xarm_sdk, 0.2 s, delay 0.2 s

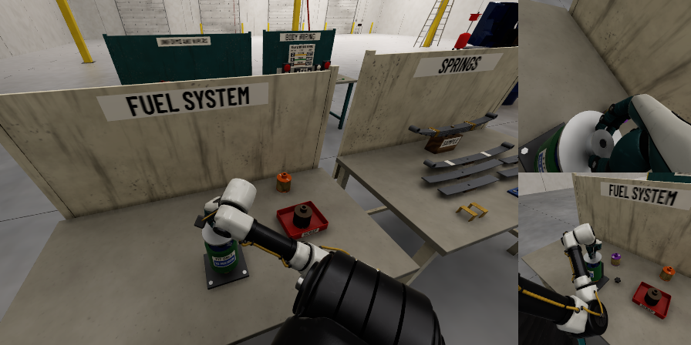R 406 -336 265, 0 0 -100, 99 -15 0, 30, tips 15 22 124, 25 67 126, 7 68 125, -10 43 56, -22 42 51. Base. Camera 43 -75 806, 48 -64 -60, -80 -60 0
arm.set_servo_cartesian([406.0, -336.3, 264.9, -179.9, 0.0, 81.6])
arm.set_gripper_position(267)
arm.move_thumb(15.5, 22.5, 124.4)
arm.move_index(24.6, 67.0, 125.6)
arm.move_middle(6.7, 68.2, 125.5)
arm.move_ring(-10.0, 43.4, 55.8)
arm.move_little(-21.7, 41.6, 51.2)
base.move(0.0, 0.0, 0.0)

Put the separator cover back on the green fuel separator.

arm.set_servo_cartesian([406.3, -336.4, 232.2, -179.9, 0.0, 81.6])
arm.set_gripper_position(134)
arm.move_thumb(17.5, 46.4, 117.4)
arm.move_index(22.6, 55.9, 122.6)
arm.move_middle(6.0, 57.8, 121.7)
arm.move_ring(-10.4, 43.0, 55.6)
arm.move_little(-21.0, 40.7, 51.8)
